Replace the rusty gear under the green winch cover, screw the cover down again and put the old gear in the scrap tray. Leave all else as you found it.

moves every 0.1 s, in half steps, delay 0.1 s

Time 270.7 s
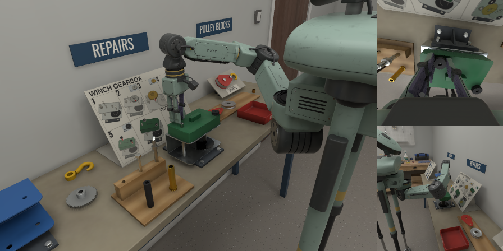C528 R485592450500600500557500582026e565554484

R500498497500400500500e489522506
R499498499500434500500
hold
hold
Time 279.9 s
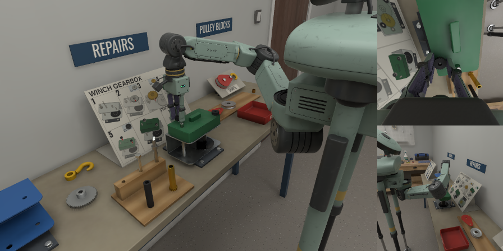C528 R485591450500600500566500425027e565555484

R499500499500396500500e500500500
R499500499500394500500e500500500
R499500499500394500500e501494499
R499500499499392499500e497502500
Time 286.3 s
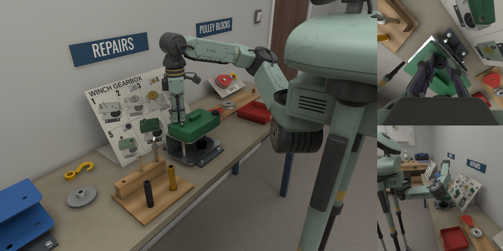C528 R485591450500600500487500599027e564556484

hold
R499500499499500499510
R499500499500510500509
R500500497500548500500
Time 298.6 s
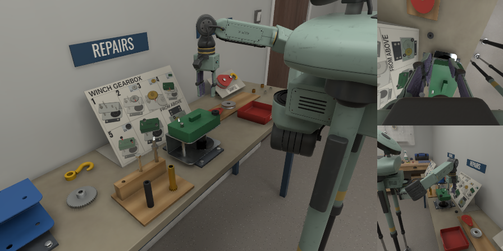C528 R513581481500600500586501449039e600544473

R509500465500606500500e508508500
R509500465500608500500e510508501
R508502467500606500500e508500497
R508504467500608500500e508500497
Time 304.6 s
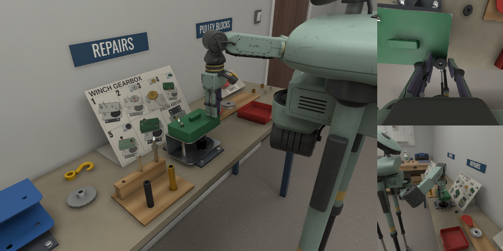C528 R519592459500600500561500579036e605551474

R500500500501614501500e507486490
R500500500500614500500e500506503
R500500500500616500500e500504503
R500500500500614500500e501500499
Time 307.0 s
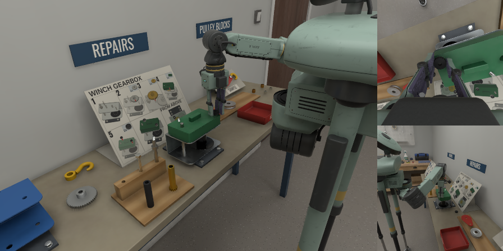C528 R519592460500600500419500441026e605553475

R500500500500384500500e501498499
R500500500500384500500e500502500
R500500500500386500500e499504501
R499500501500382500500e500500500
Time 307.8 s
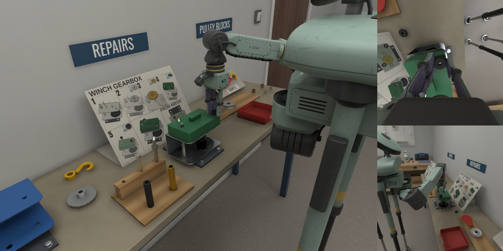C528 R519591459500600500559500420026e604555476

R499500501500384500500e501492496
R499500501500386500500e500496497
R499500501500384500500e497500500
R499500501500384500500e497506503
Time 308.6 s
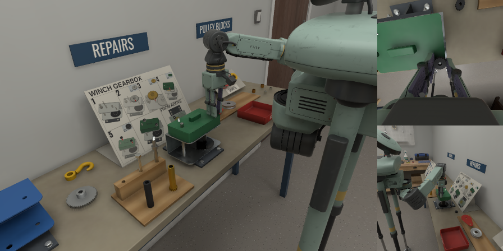C528 R519591460500600500568500573026e605554475

R499500499500392500500e488522513
R499500499500432500500
R499500499500470500500
hold
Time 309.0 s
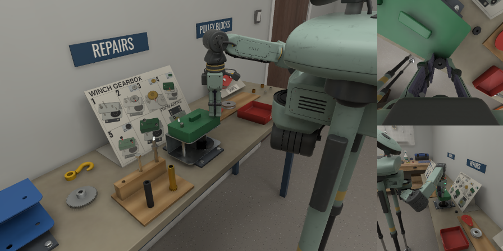C528 R519591460500600500515500599026e603558478

hold
R499500499500504500510
R499500499500512500509
R499498499500550500500
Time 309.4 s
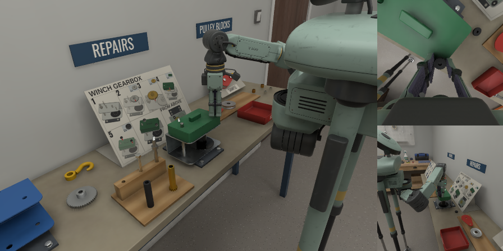C528 R519591460500600500513500599029e603558478

R500500500500590500500e521444468
R501500501500610500500
R501500501500614500500e517450467
R500500500500614500500e508474483
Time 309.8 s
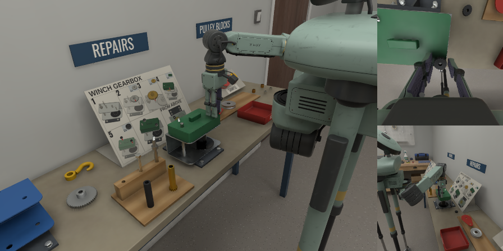C528 R519591460500600500570500572036e606549472

R500500500500612500500e503496497
R500500500500614500500e500504503
R500500500500614500500e502508504
R500500500501614501500e500506503
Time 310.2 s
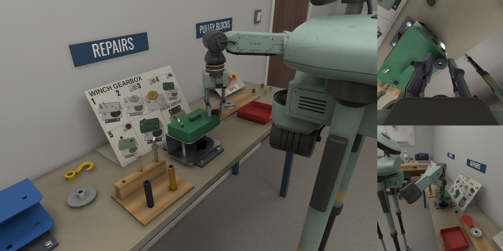C528 R519591460500600500600500499036e607546471

R500498500501616501500e503496497
R500500500500614500500e503492494
R500500500500614500500e501498499
R500500500500614500500e499502501
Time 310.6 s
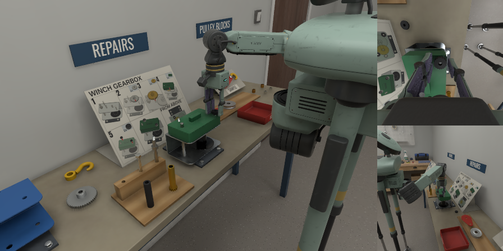C528 R519591460500600500566500425036e607545470

R500500500500614500500e500508506
R500500500500614500500e500504503
R500500500500616500500e501498499
R500500500500616500500e501498499
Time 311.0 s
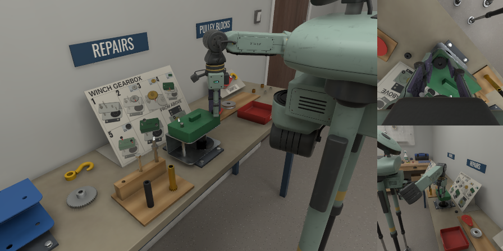C528 R519591460500600500490500400036e607546471

R500500500500616500500e500500500
R500500500500616500500e501498499
R500500500500612500500e500500500
R500500500500612500500e499502501
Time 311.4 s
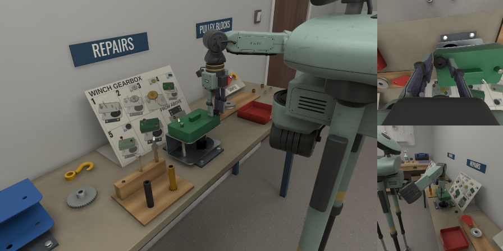C528 R519591460500600500420500440036e607546470

R500500500500606500487e497510506
R500500500500570500500e497510506
R500500500500524500500
R500500500500462500500
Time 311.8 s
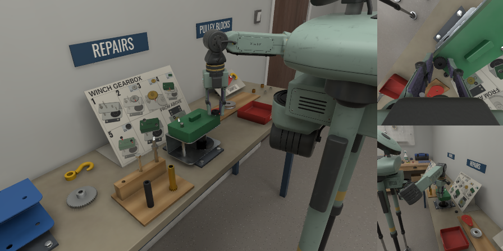C528 R519591460500600500400500497029e607547471

R500500500500412500500
R500500500500386500500e484542526
R500500500500384500500e493516510
R500500500500386500500e497504503
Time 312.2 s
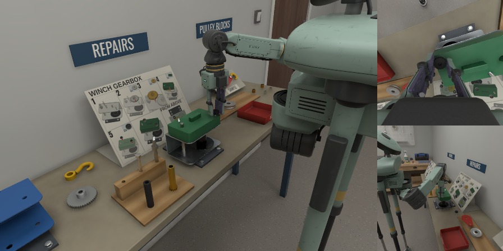C528 R519591460500600500420500440027e605554475

R500500500500386500500e497504503
R500500500500384500500e500500500
R500500500500384500500e501498499
R499500501500386500500e501502501
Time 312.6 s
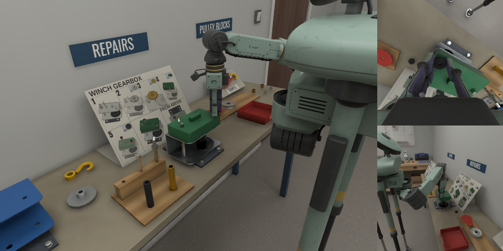C528 R519591459500600500480500402026e604555476

R499500501500384500500e497504503
R499500501500384500500e500500500
R499500501500386500500e501498499
R499500501500382500500e504492496
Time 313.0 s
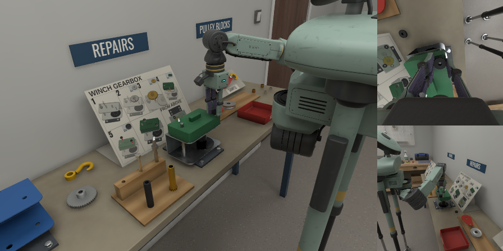C528 R519591459500600500566500425026e604555476

R499500501500382500500e503494497
R499500501500384500500e500500500
R499500501500386500500e500500500
R499500501500384500500e500500500
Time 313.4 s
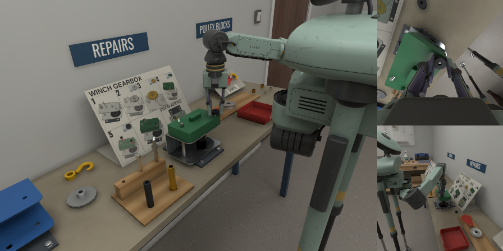C528 R519591460500600500599500488026e605554476

R497500500500386500500e499500501
R497500500500384500500e497504503
R497500500500386500500e497498500
R497500500500386500500e491518510
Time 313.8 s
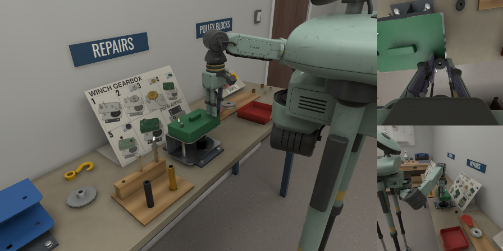C528 R519591460500600500568500574026e605555476

R497500500500392500500e487526515
R499500499500428500500
hold
R499500499500496500500
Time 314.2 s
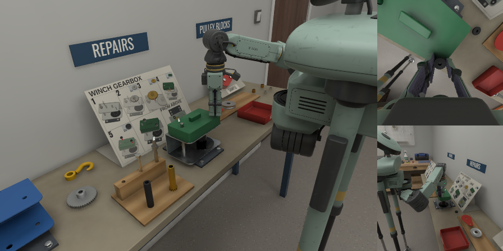C528 R519591460500600500513500599026e603558478

hold
R499500499500502500510
R499500499500504500509
R500500500500512500500
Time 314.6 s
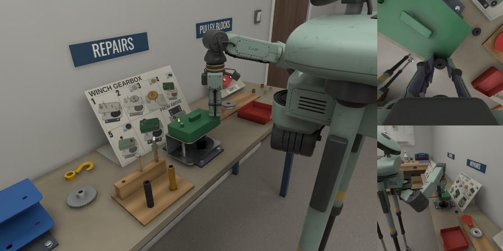C528 R519591460500600500513500599030e603559478

R500500500500548500500e513466482
R500500500500588500500
R500498500500608500500e525432458
R500500500500614500500e518452468
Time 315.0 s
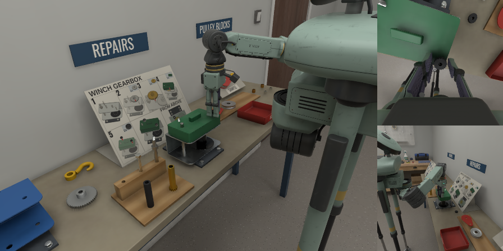C528 R519591459500600500553500585036e605552475

R500500500499616501500e509474481
R500500500499616501500e503498497
R501500501500616500500e501504501
R500500500500612500500e499506504
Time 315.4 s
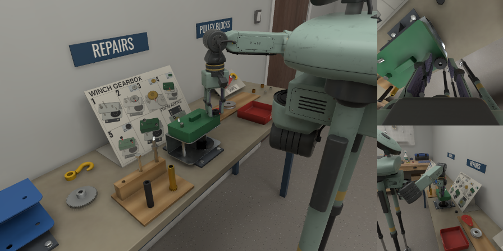C528 R519591460500600500598500518036e607546470

R500498500500614500500e499502501
R500500500500614500500e500496497
R500500500500616500500e501494496
R500500500500616500500e500500500
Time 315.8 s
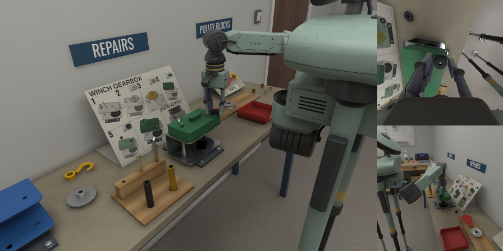C528 R519591460500600500586500449036e607546470

R500500500500614500500e497508506
R500500500500612500500e497508506
R500500500500614500500e501498499
R500500500500616500500e501494496
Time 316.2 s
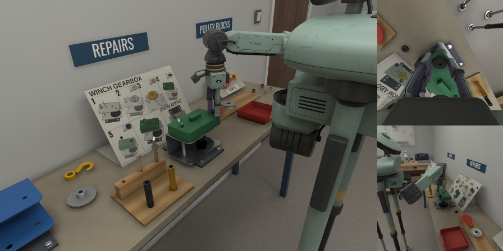C528 R519591460500600500511500401036e607546471

R500500500501616499500e501498499
R500500500500612500500e500500500
R500500500500614500500e499508504
R500500500500616500500e499502501
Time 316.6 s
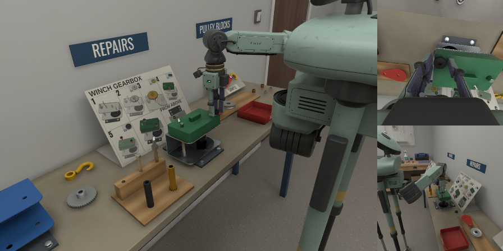C528 R519591460500600500443500418036e607546470

R500500500500614500500e499498499
R500500500500608500487e499502501
R500500500500570500500e497508506
R500500500500522500500
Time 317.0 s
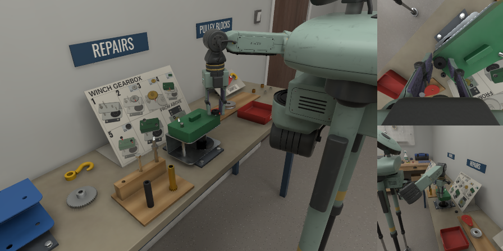C528 R519591460500600500400500492033e607546471

R500500500500460500500
R500500500500412500500
R500500500500388500500e486540525
R500500500500384500500e493516510
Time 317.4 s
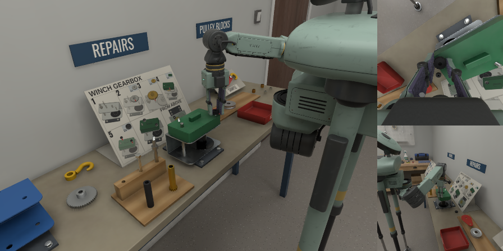C528 R519591460500600500405500468027e605552474

R500500500500386500500e497506503
R500500500500388500500e497506503
R500500500500384500500e500500500
R500500500500384500500e501496499
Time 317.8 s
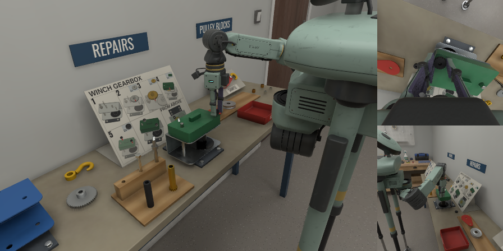C528 R519591460500600500470500405027e604555476

R500500500500386500500e500502500
R500500500500386500500e499504501
R500500500500382500500e500500500
R500500500500382500500e500498500
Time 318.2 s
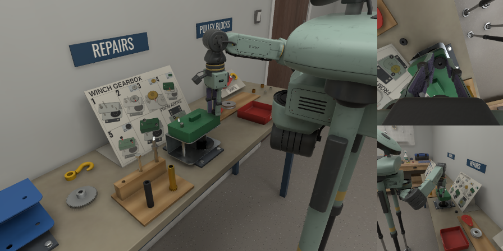C528 R519591459500600500550500413027e604555476

R499500501500386500500e501492496
R499500501500384500500e500496497
R499500501500386500500e500500500
R499500501500386500500e500500500
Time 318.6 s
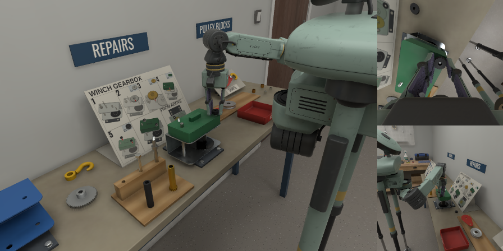C528 R519591459500600500598500479027e605554475

R499500501500386500500e501496499
R499500501500386500500e499502501
R499500501500384500500e497504503
R499500501500382500500e497500500
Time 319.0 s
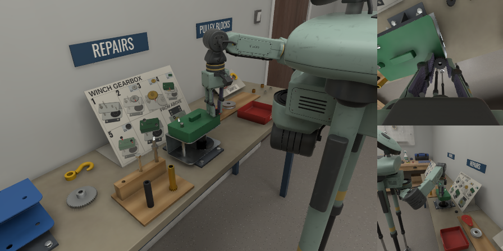C528 R519591460500600500582500558027e605554476

R497500500500386500500e491516510
R497500500500394500500e488528516
R497500500500430500500
Re497504503
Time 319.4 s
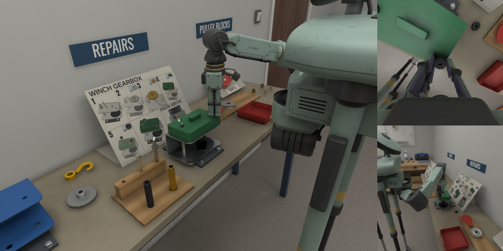C528 R519591460500600500518500598027e603557477

hold
hold
R497500500500502500510
R497500500500512500509
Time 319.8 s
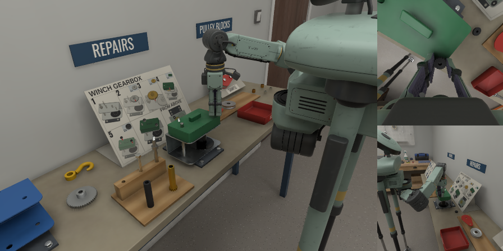C528 R519591460500600500512500599027e603558478

R499500499500550500500
R501500499500590500500e525448469
R503500500500610500500
R501498501501614501500e517450467
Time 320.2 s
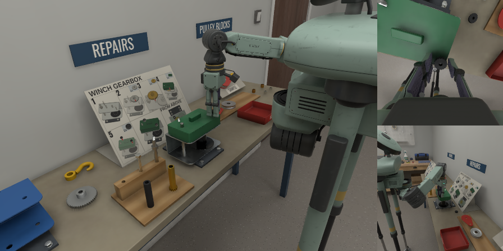C528 R519591459500600500544500590036e605552475

R499500501501614501500e509472481
R500500500500616500500e503496497
R500500500499614501500e499504501
R500500500499614501500e500506503
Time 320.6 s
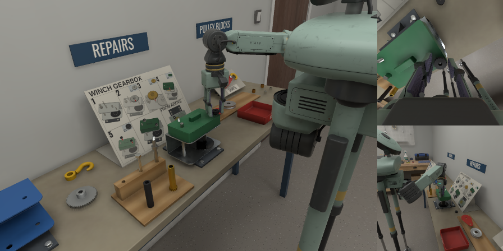C528 R519591460500600500598500519036e607545470

R500500500500614500500e500500500
R500500500500614500500e500496497
R500500500500614500500e501494496
R500500500500614500500e500500500
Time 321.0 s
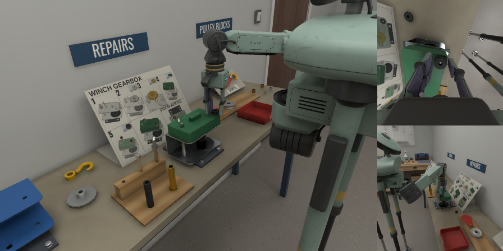C528 R519591460500600500580500440036e607545470

R500500500500614500500e497510506
R500500500500612500500e497508506
R500500500500614500500e501498499
R500500500500616500500e503492494
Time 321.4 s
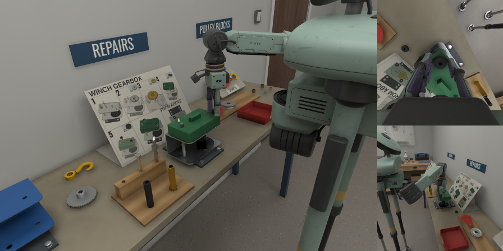C528 R519591460500600500511500401036e607546471

R500500500500614500500e500500500
R500500500500614500500e497508506
R500500500500614500500e497508506
R500500500500616500500e499498499
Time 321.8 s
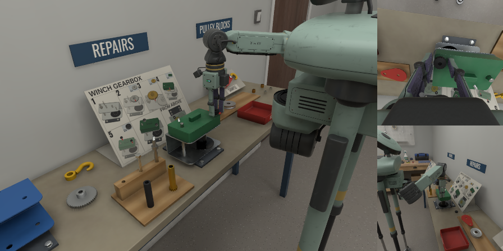C528 R519591460500600500434500425036e607546471

R500500500500614500500e501494496
R500500500500606500487e499502501
R500500500500572500500e497508506
R500500500500524500500
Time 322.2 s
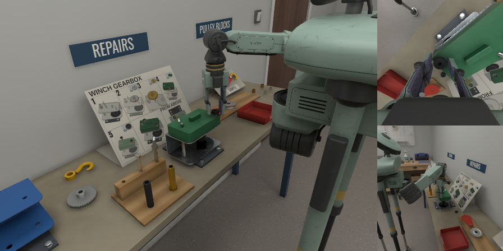C528 R519591460500600500401500485036e607546470

R500500500500462500500
R500500500500412500500
R500500500500388500500e484540524
R500500500500386500500e492514509
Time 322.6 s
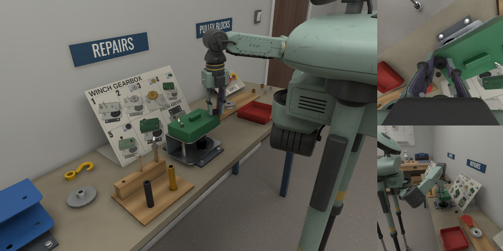C528 R519591460500600500409500458027e605552474

R500500500500386500500e497506503
R500500500500386500500e497504503
R500500500500386500500e500500500
R500500500500384500500e501498499
